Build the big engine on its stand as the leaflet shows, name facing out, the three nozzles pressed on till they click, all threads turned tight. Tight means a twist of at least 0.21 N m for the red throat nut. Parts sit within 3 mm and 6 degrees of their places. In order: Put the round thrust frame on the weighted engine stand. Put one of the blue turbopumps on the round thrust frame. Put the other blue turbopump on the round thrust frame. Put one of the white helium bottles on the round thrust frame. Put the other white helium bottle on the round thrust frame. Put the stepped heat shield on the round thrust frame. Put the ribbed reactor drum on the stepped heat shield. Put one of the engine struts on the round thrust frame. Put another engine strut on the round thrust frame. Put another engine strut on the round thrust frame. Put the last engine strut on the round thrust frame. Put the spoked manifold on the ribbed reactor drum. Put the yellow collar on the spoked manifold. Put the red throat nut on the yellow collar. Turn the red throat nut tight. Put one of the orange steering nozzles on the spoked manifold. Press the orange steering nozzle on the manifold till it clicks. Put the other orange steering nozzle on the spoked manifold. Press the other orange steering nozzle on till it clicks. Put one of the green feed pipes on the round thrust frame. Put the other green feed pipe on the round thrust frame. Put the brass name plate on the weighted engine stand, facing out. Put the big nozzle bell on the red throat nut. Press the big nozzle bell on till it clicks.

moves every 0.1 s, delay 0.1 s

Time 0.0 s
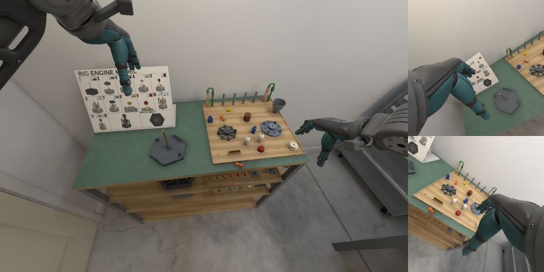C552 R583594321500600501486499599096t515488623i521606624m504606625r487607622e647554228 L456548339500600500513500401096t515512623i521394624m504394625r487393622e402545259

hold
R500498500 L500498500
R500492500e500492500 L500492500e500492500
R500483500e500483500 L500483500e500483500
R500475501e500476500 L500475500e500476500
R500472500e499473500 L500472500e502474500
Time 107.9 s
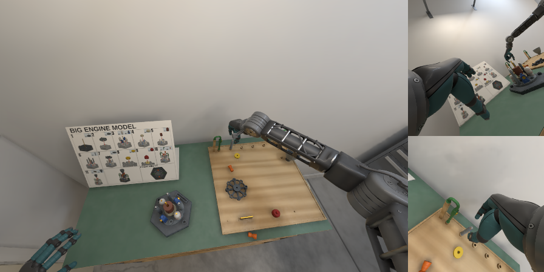C552 R538651367500600500469500595025t515518624i515575626m506543574r490540566e606592277 L403643252533564569472576442096t515512623i521394624m504394625r487393622e387579134

hold
hold
hold
hold
R500507500t500504500i500494500
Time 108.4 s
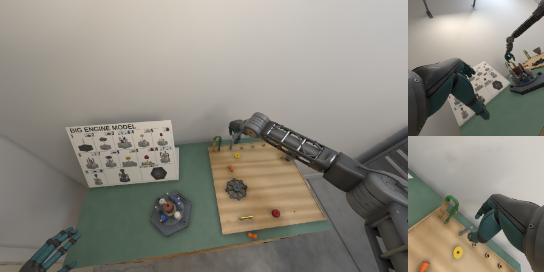C552 R538652368500600500470500595025t515518624i515575626m506543574r490540566e606593276 L403643252533564569472576442096t515512623i521394624m504394625r487393622e387579134

R499514501
R499519500t500504500i500494500
R500517500t500504500i500494500
R500513500i500494500
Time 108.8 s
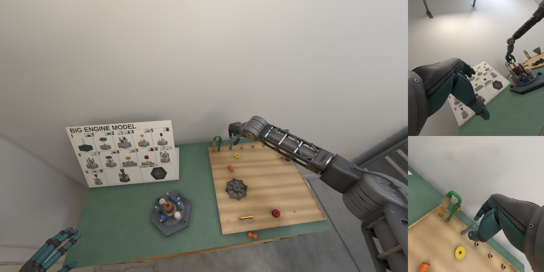C552 R538657368500600500470500595018t515523624i515569626m506543574r490540566e605595276 L403643252533565569472576442096t515512623i521394624m504394625r487393622e387579134

R500508500t500503500i500494500
Rt499504500i500494500
R500501500t500504500i501493500
Rt500504500i501493500
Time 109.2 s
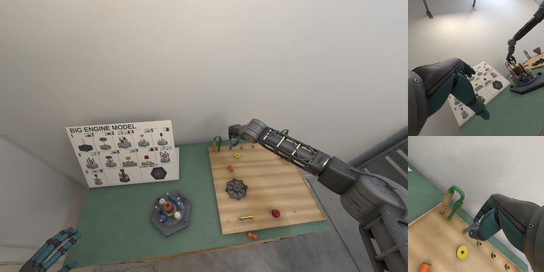C552 R538660368500600500470500595010t515527624i515562626m506543574r490540566e604596276 L403643252533564569472576442096t515512623i521394624m504394625r487393622e387579134

Rt500504500i501493499
Rt500504500i501493499
Rt500504500
Rt500503499i500496499
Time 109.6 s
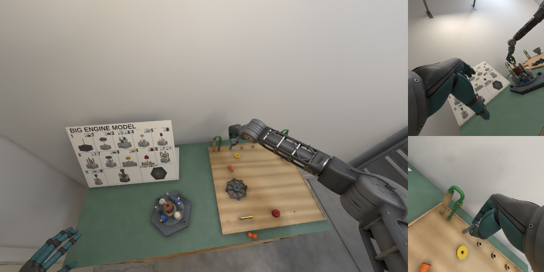C552 R538660368500600500470500595004t515530625i517555626m506543574r490540566e604596276 L403643252533564569472576442096t515512623i521394624m504394625r487393622e387579134

R500499500t501508498i501493497m500500498r500500498
R500498500t501512496i502489495m501500497r500500497
R500496500m501500497r500500497
R499490499500499500500t501512497i502489496m500500497r500500497e503492501
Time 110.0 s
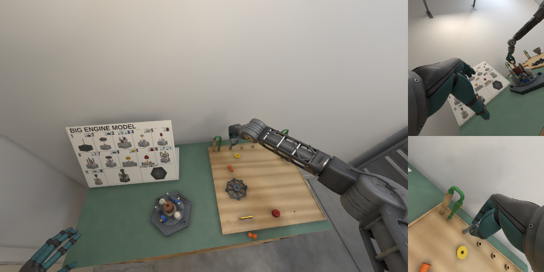C552 R538660368500600500470500595002t515531624i517554625m506543572r490540564e604596276 L403643252533564569472576442096t515512623i521394624m504394625r487393622e387579134

R498480496500498500500m500500497r500500497
R493470490500495500500i501488496m500500497r500500497
R486464481500492500500
R479463473500488500500m500500497r500501497
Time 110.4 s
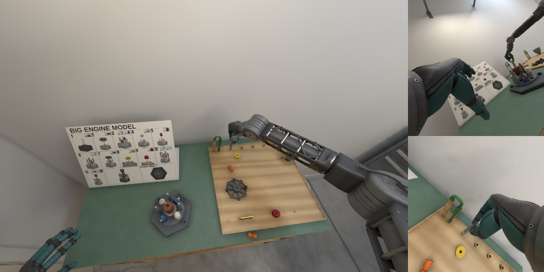C552 R536651365500600501466499594002t515532624i516554626m507543568r490540560e606593276 L403643252533564569472576442096t515512623i521394624m504394625r487393622e387579134

R474467467500485500500
R471476462499483500500m500500497r500501498
R468484458499482500500
R467489457499481500500m500501498r500501499e503495499
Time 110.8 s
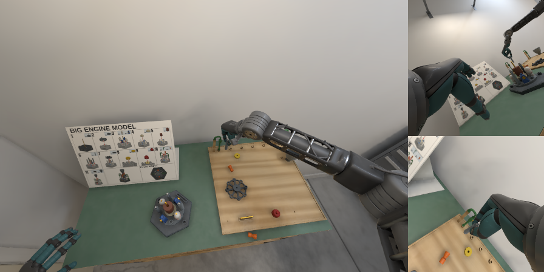C552 R526639351500600501447499585002t515532624i516554626m507543565r490542557e610589275 L403643252533564569472576442096t515512623i521394624m504394625r487393622e387579134

R466491456500481500500e500496501
R466492456500481500500e498497502
R465493455499481500500e494500504
R465492455499480500500e493499505
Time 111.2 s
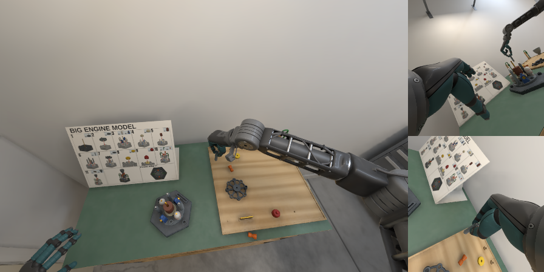C552 R512635334500600501427499568002t515532624i516554626m507544564r490543556e611588275 L403643252533564569472576442096t515512623i521394624m504394625r487393622e387579134

R465493455499480500500
R466493456500480501500
R466492456500481501500
R466492456499481500500
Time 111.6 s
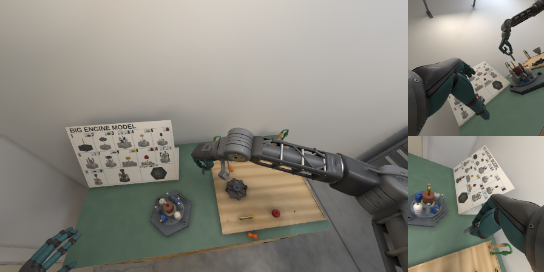C552 R498632316500600501411499546002t515532624i516554626m507544564r490543556e607587277 L403643252533564569472576442096t515512623i521394624m504394625r487393622e387579134

R466492456499480500500
R465492456500480500500e477499511
R466493455500481500500e474499511
R466498456500481500500e471500511
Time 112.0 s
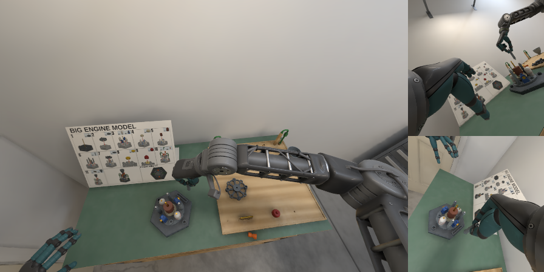C552 R484629298500600501402499520002t515532624i516554626m507544564r490543556e599588281 L403643252533564569472576442096t515512623i521394624m504394625r487393622e387579134

R468505458499481500500
R471515462499483500500
R476527469500487500500
R484538479500491500500
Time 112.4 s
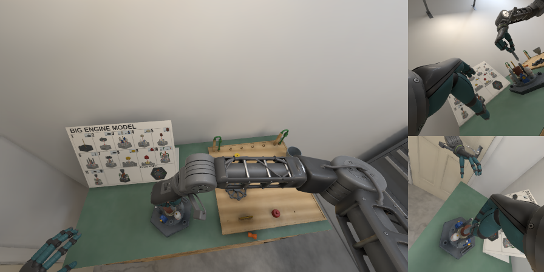C552 R473631283500600500400500498002t515532624i516554626m507544564r490543556e587590285 L403643252533564569472576442096t515512623i521394624m504394625r487393622e387580134

R491542488
R497537496500498500500
R499526499
R500514500
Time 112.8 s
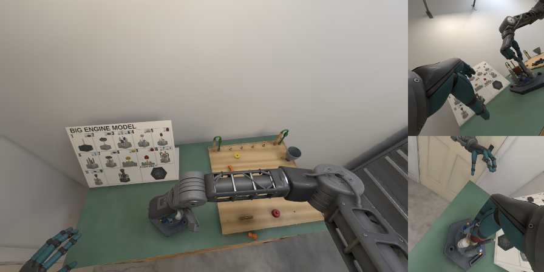C552 R469648277500600500401500489002t515532624i516554626m507544564r490543556e582598284 L403643252533565569472576442096t515512623i521394624m504394625r487393622e387580134

R500506500
hold
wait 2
R499501500499500500500
R498502500
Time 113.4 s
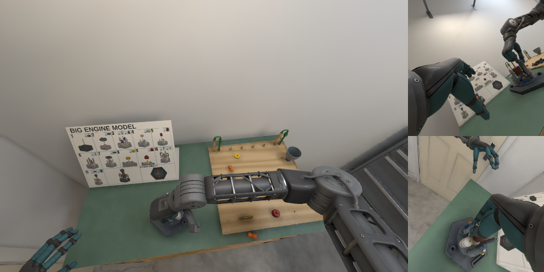C552 R469650277500600501401500489002t515532624i516554626m507544564r490543556e582600283 L403643252533564569472576442096t515512623i521394624m504394625r487393622e387580134

R498505500499500499500
R498508500
R499510500499500499500
R500509500e499500500
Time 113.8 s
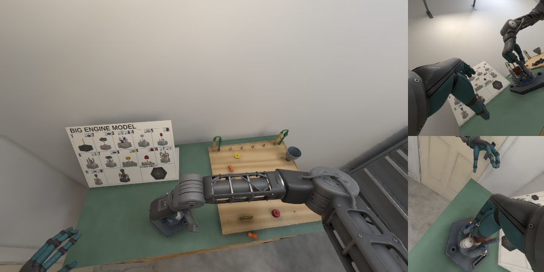C552 R468652277501600499401501489002t515532624i516554626m507544564r490543556e581600283 L403643252533564569472576442096t515512623i521394624m504394625r487393622e387580134

R500506500
R500504500
hold
hold
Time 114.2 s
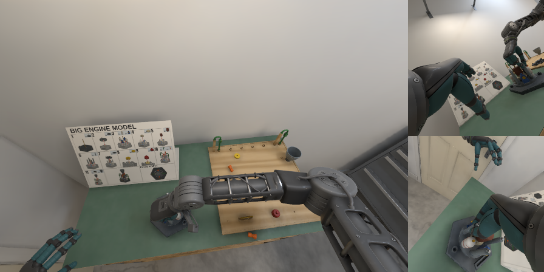C552 R468655277501600499401501489002t515532624i516554626m507544564r490543556e581601283 L403643252533564569472576442096t515512623i521394624m504394625r487393622e387580134

hold
Rt502509498i502491497
R500499500t501503499i501497499
Rt500499500i500501500
R500498500t500497500i499503500
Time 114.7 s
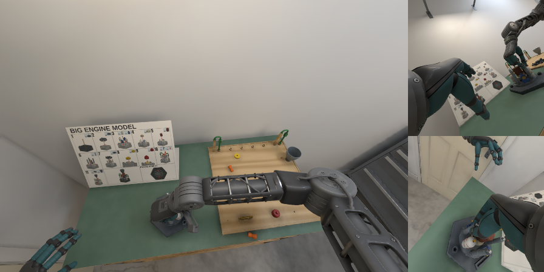C552 R468655277501600499401501489003t515531624i517554626m507544564r490543556e581601283 L403643252533564569472576442096t515512623i521394624m504394625r487393622e387580134

R500495500t500495500i499505500
R501490501t500484500i499521499m500500502r500499504
R507483504500499500500t500480500i499526500m500499507r500498506
R516478508500498500500t500488500i499519500r500498506
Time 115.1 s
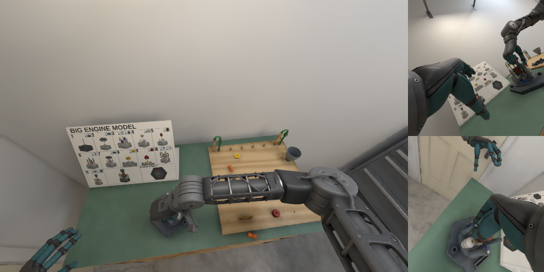C552 R468653277501600499401501489015t515524625i516563626m507544564r490542557e581600283 L403643252533564569472576442096t515512623i521394624m504394625r487393622e387580134

R529479515500496500500m500500506r500499505
R540485519500494500500m500500504r500500504
R547494523500493500500m500500503
R549502523500493500500
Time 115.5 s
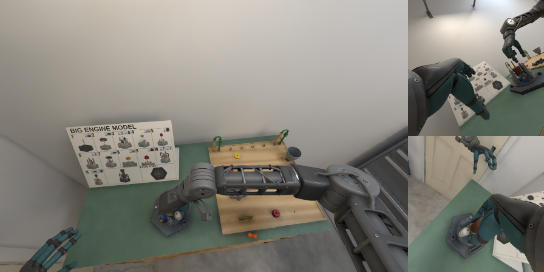C552 R478645282501600499401501484036t515512625i515582626m507544572r490540565e591596282 L403643252533564569472576442096t515512623i521394624m504394625r487393622e387580134

R549509524500493501500
R548514524500493500500
R547518524500493500500e528499484
R546520523500492500500e524499485
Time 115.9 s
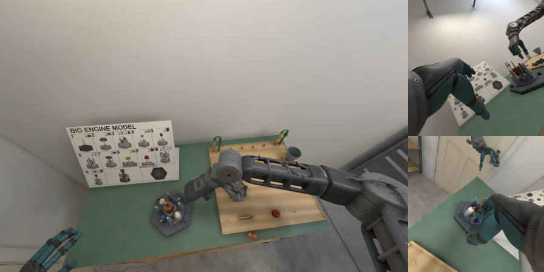C552 R498648292500600500403500475036t515512625i515582626m507543574r490540566e606595276 L403643252533564569472576442096t515512623i521394624m504394625r487393622e387580134

R547521523500493500500e522500485
R547522523500493500500
R547522523501493500500
R546521523501493500500
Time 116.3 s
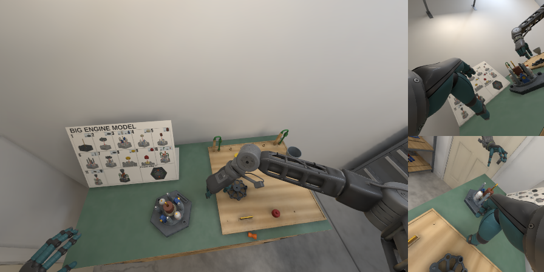C552 R517656301500600500406500465036t515512625i515582626m507543574r490540566e615595269 L403643252533564569472576442096t515512623i521394624m504394625r487393622e387580134

R544520522501493500500
R539520520500494500500
R529516514500496500500
R518511509500497500500
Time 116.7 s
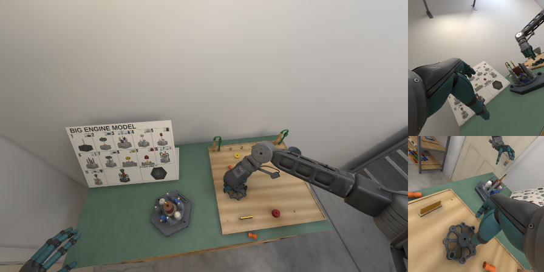C552 R534665310499600501410500456036t515512625i515582626m507543574r490540566e619597265 L403643252533565569472576442096t515512623i521394624m504394625r487393622e387579134

hold
hold
R500500500
hold
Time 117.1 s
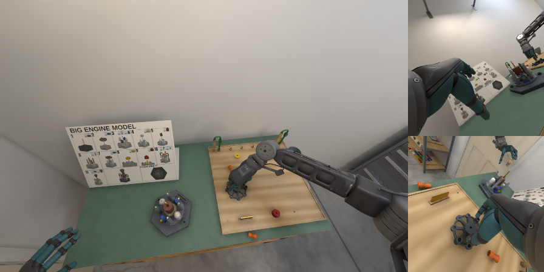C552 R539667312499600500411499454036t515512625i515582626m507543574r490540566e619598265 L403643252533564569472576442096t515512623i521394624m504394625r487393622e387579134

hold
R500508500t500505500i500496500e498500502
R500514500500501499500
R500515499i500495500
R500511500t500504500i500494500
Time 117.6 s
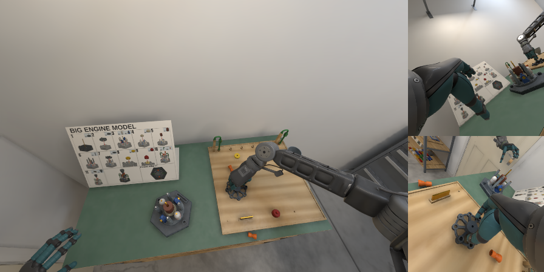C552 R539670312500600500411500454031t515515625i515579626m507543574r490540566e619598265 L403643252533564569472576442096t515512623i521394624m504394625r487393622e387579134

R501506500t500504500i500493500
Rt500504500i500493500
Rt500504500i500493500
Rt500504500i500493500
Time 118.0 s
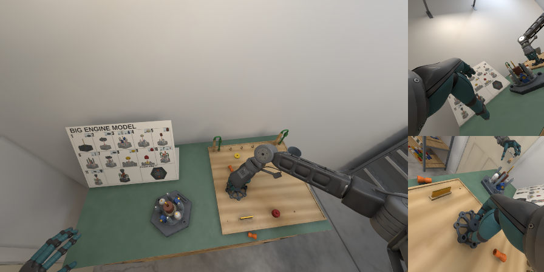C552 R539673312500600500411500455024t515519625i515572626m507543574r490540566e618599265 L403643252533564569472576442096t515512623i521394624m504394625r487393622e387579134

Rt500505500i501493500
Rt500502499i501496499
R500499500t500509498i501490497m500500499r500500499
R500496500t501515496i502484495m500500497r500500497
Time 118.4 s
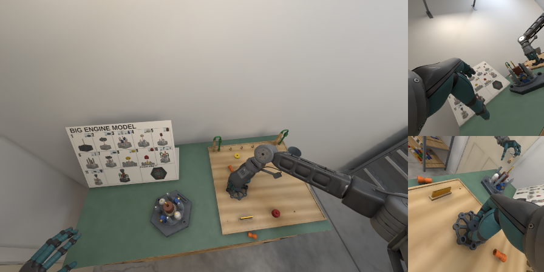C552 R539673312500600501411500455019t515521625i515567626m507543574r490540566e618599265 L403643252533564569472576442096t515512623i521394624m504394625r487393622e387579134

R497489499t501519495i502482494
R492481497500502500500m500500497r500500497
R481475494500505500500i503482494m500500497r500500497
R469471490500509500500t501518496m500500497
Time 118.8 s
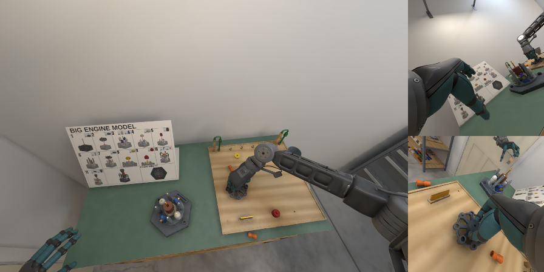C552 R538669311500600501410501456017t515523624i515566626m507544571r490541563e619598265 L403643252533564569472576442096t515512623i521394624m504394625r487393622e387579134

R458470487500512500500m500500497r500500497e496492507
R453471485500514501500e493491510
R451472484500515501500m500500497r500501497
R451473483500515500500
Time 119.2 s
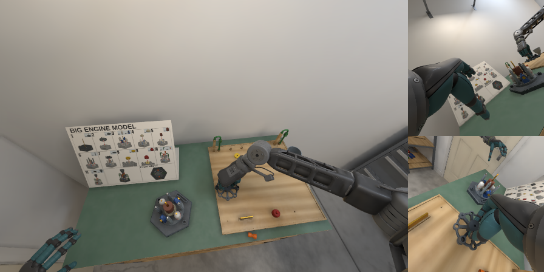C552 R523658307500600501405500470017t515522624i515565625m507544567r490541559e618595268 L403643252533564569472576442096t515512623i521394624m504394625r487393622e387579134

R451472483500514500500m500500497r500501498
R451473484500514500500
R452473484500515501500
R451473483500515501500m500501499r499501499e472492519
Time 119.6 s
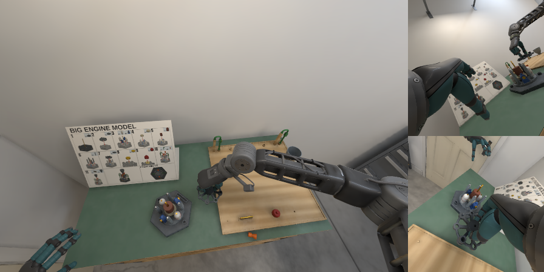C552 R506648301500600501401500486017t515522624i515565625m507544564r490542557e611593274 L403643252533564569472576442096t515512623i521394624m504394625r487393622e387579134

R451474483500515501500e467490520
R450477484500515500500
R451483484500515500500
R453491484500514500500
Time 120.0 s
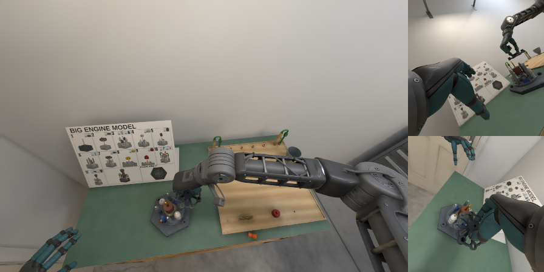C552 R484636293500600501400500509017t515522624i515565625m507545563r489543556e597590282 L403643252533564569472576442096t515512623i521394624m504394625r487393622e387580134

R462498487500512501500
R475503491500508501500
R488504496500504500500
hold
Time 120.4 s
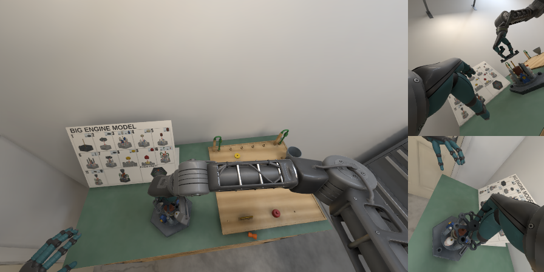C552 R468634288499600501403499525017t515522624i515565625m507545563r489543556e583591286 L403643252533565569472576442096t515512623i521394624m504394625r487393622e387580134

R499500500
hold
hold
R500501501498500501500
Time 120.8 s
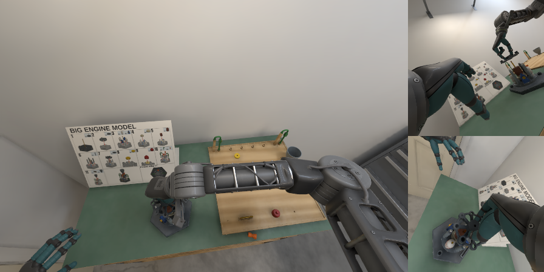C552 R467635287500600501404500526017t515522624i515565625m507545563r489543556e581591286 L403643252533564569472576442096t515512623i521394624m504394625r487393622e387580134

R499503501
R498506501497499501500
R498509499498499501500
R499512500
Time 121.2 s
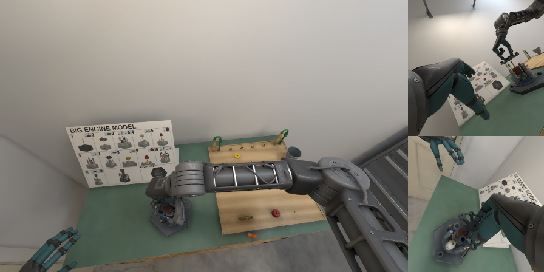C552 R466637287499600497403499526017t515522624i515565625m507545563r489543556e581592286 L403643252533565569472576442096t515512623i521394624m504394625r487393622e387580134

R500514500
R500517500
R500520500e501506498
R501518500
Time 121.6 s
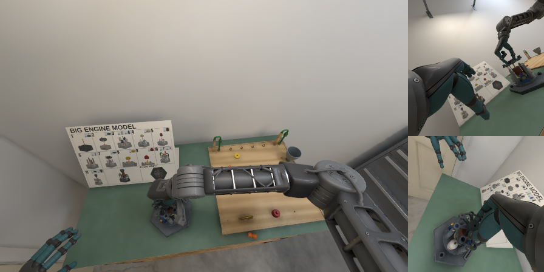C552 R466643287498600497403499526017t515522624i515565625m507545563r489543556e581595285 L403643252533564569472576442096t515512623i521394624m504394625r487393622e387580134

R500513500
R500509500500499500500
R500506500500498500500
R500503500500497500500
